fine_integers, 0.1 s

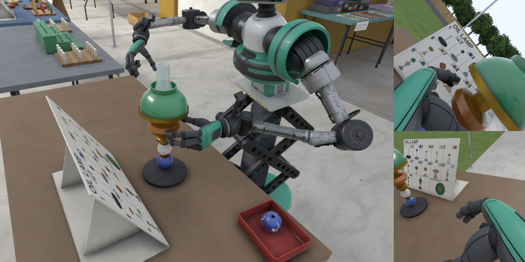R 478 -168 200, -27 64 -72, 92 40 0, 75, tips 15 1 125, 24 92 126, 6 91 125, -10 40 66, -22 39 60. L 495 243 182, 82 -57 0, -57 -82 -1, 96, tips 15 11 123, 24 -105 124, 6 -105 125, -10 -40 66, -21 -39 60. Base. Camera 727 885 618, -35 -76 -55, -92 39 5
47845,-16808,20032,-13438,-20425,-5438,7513,1523,130,12465,2369,9160,12585,582,9127,12544,-1026,4005,6577,-2180,3869,5997,49525,24279,18237,18752,-5986,18836,9600,1473,1124,12331,2386,-10455,12436,592,-10543,12524,-982,-4014,6606,-2123,-3902,5972,0,0,0

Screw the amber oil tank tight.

47835,-16883,20025,-13435,-20425,-5453,7544,1522,160,12460,2367,9174,12584,580,9140,12545,-1032,3997,6601,-2152,3865,6006,49512,22629,18230,21428,-1847,21468,9600,1484,1153,12333,2421,-10419,12488,590,-10536,12524,-987,-4005,6585,-2098,-3906,5980,1,-1,-3
